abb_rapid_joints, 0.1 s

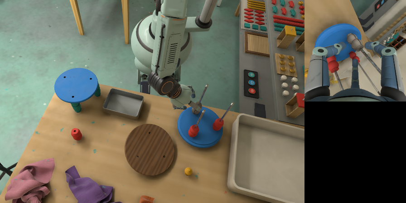R joints 14 29 124 53 49 -155, 357 58 131, -6 61 -79, -7 78 62, 55, tips 0 -35 147, 31 17 147, -31 17 147. Torso joints 291. Base. Camera 828 -226 962, -51 12 -85, 13 99 6
MoveAbsJ [13.8,28.8,124.3,53.0,49.2,-155.0], vmax, fine, tool0;
g_MoveTo 54.9;
Set_thumb [0.0,-35.5,146.7];
Set_index [30.9,17.4,146.8];
Set_middle [-30.8,17.5,146.7];
Set_torso [290.7];
Set_base [0.0,0.0,0.0];

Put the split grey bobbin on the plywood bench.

MoveAbsJ [11.4,31.5,125.1,57.3,46.3,-158.0], vmax, fine, tool0;
Set_thumb [0.0,-35.9,146.4];
Set_index [30.6,17.2,146.6];
Set_middle [-31.2,17.3,146.6];
